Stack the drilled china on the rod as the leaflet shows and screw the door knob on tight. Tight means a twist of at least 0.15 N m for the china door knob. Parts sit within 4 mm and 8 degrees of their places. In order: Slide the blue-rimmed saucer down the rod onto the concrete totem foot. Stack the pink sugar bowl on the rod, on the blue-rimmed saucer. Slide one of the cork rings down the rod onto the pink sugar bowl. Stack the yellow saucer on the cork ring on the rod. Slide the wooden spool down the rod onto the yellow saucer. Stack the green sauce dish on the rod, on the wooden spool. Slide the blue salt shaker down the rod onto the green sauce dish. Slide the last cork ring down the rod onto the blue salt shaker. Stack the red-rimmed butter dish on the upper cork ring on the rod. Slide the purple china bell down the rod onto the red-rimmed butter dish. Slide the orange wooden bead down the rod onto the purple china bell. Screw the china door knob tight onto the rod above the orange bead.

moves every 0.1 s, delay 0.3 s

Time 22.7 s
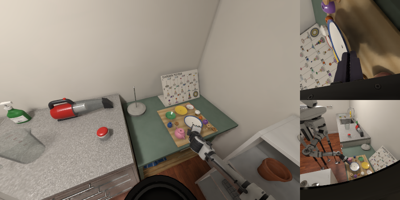C541 R577661358528553580484585450004e592603230 E514540

R500500500
R501498500
R500492500
R499485500
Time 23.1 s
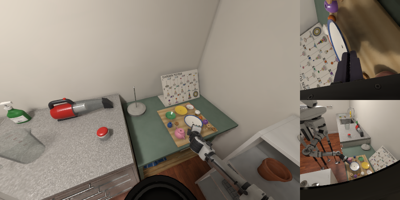C541 R577660358528552581484586451004e591604229 E514540

R498478501e505479503
R496474502e505478504
R486471506501498500500
R475469510501496500500
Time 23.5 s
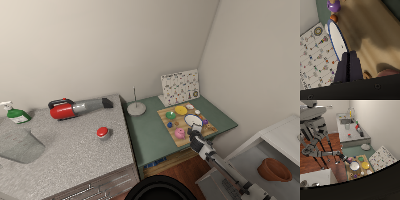C541 R577656358528552581484586451004e592599230 E514540

R464469514501495499500
R457470516501495499500
R454472517502495499500
R454472518502494499500
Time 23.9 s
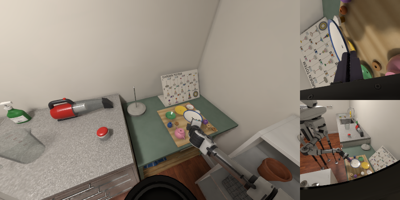C541 R572645361526551582485586451004e594593233 E514540

R453473518501494500500e501488538
R452473518501494500500e499486541
R452474518502494499500e496489543
R452475518502494499500
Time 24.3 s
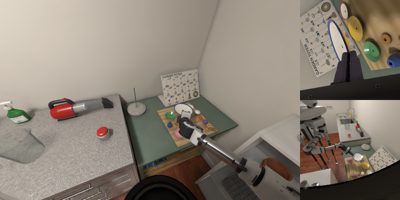C541 R553634367521550584490587451004e595589246 E514540

R452477518502494500500
R452477519502494500500
R451478519502493500500
R451478518501493499500e482486545
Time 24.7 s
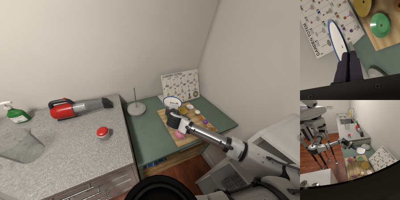C541 R533623374514549586494587451004e593583264 E514540

R451479518501494499500e478485546
R450480518502494499500e475488545
R450482519502494500500e474493542
R450481519502494500500e472492540
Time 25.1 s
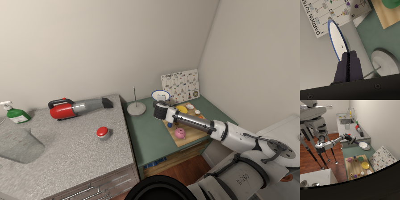C541 R511613382505547588500588452004e585579287 E514540

R450483519502493500500e469493538
R449484518502493500500e469493535
R452485518501494500500e468491532
R456487516501494499500
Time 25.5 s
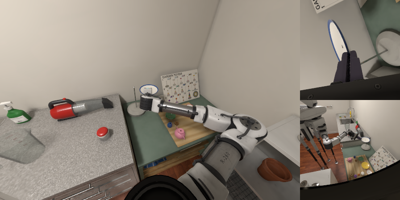C541 R490606389498546589504589454004e573575304 E514540

R465490513502495499500
R475492509
R488496504501499501500
R496498501
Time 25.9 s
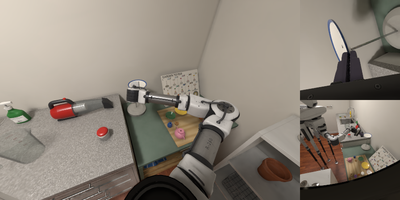C541 R470600396491545589509589456003e561572315 E514540

hold
hold
R502505504
R504511508
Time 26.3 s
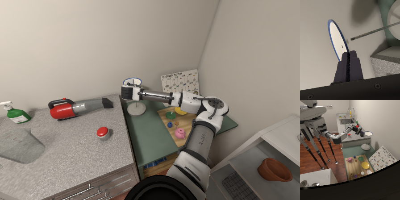C541 R465599398489544589509590457004e558572317 E514540

R504514507
R503513504
R501510501
R500508500
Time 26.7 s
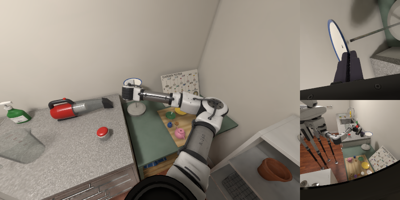C541 R466601400489544589509590457004e559575317 E514540

R500508500
R500509500e498501501
R500516500
R500524499
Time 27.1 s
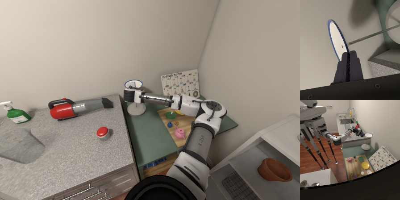C541 R467606400489544589509590457004e559577317 E514540

R500534499
R500539500
R500543500e497523501
R500543500
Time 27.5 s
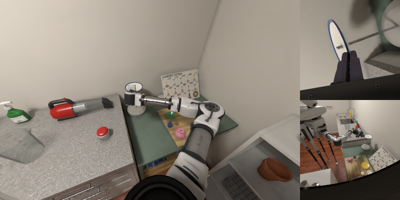C541 R467612400489544589509590457004e559580317 E514540

R500543500
R500543499
R500543499
R500542500e494525498
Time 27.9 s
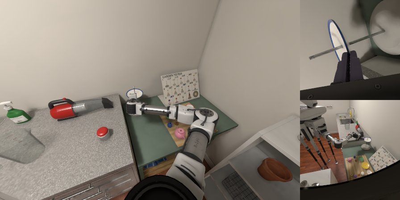C541 R467631400489544589509590457004e558593317 E514540

R500542500e493521499
R500540499
R501531499499500500500
R500520500498500500500
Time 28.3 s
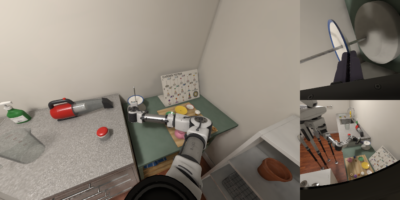C541 R467649401489544589509590457004e555603316 E514540

R500510500498500499500
R500505500498500499500
R500501500
R500500500499500500500
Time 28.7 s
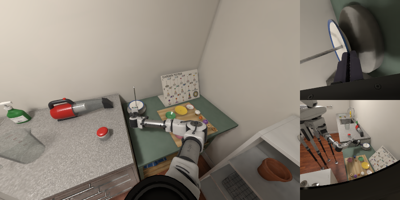C541 R467661400489546588509589455004e554608316 E514540

hold
hold
R500500500500500500510
hold
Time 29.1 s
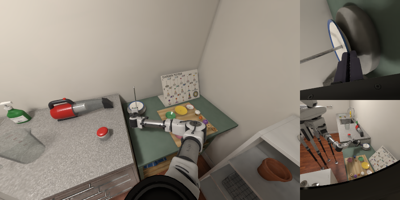C541 R467662400490547587510588453004e554608316 E514540

hold
hold
hold
hold
hold
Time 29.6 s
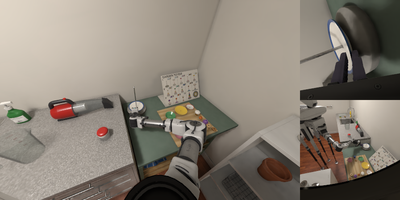C541 R467662400490547587510588453014e554608316 E514540

hold
R501495490
R505490480499500499540
R516488473498498495540
R529489472496496489540e526471488
R539493473495495485540e529461486
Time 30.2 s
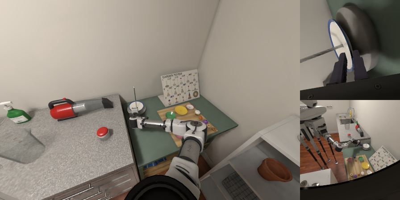C541 R467660398490548587510588453014e554608316 E514540

R544495475494494483533e526456485
R545497476493494482500
R546497477493493482500
R546497477493493482500
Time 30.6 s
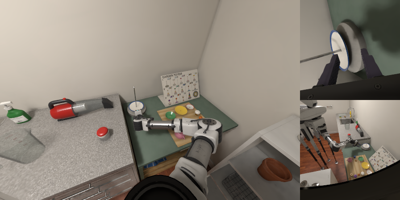C541 R482656386494554584530581450057e567593309 E514540

R546497477494494482500e515455480
R545496477494494482500e510454481
R545497477493494482500
R546496477493494482500e510466475
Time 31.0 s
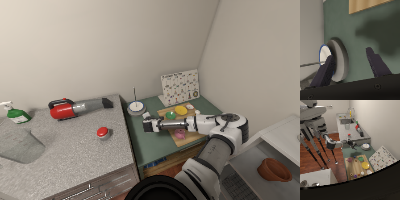C541 R499655378500561579551568447062e574580303 E514540

R545496477494493482500e513477470
R545496477494493482500e518488464
R545497477493494483500e520497460
R545497477493494483500e519501458
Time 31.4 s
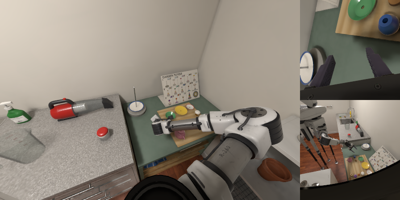C541 R520653367511567574573545449062e580561291 E514540

R545496477494494482500e515498460
R544496478494494482500e512496462
R541496480495494484500e510499463
R532497484496495488500e509503467
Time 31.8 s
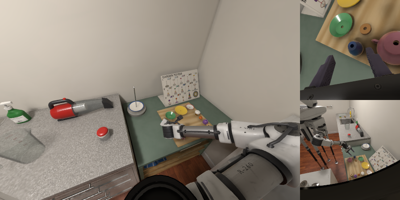C541 R539652358522569569586520453062e587560274 E514540

R522498489497497491500e507506476
R511499494e503505488
R504500498e501502496
Re500501500
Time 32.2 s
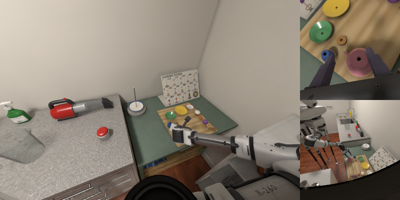C541 R553650352530568567591501459062e591561261 E514540

R500500500500500500500
R500502501
R501510503
R502518505
R503523504
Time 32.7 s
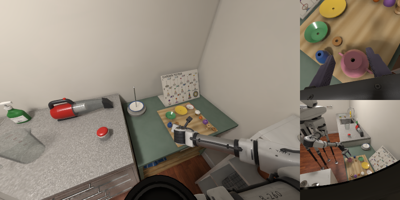C541 R554650351531568567591499459062e591561260 E514540

R502521503500500500460
R501515501500500500460
R500507501500500500460
hold
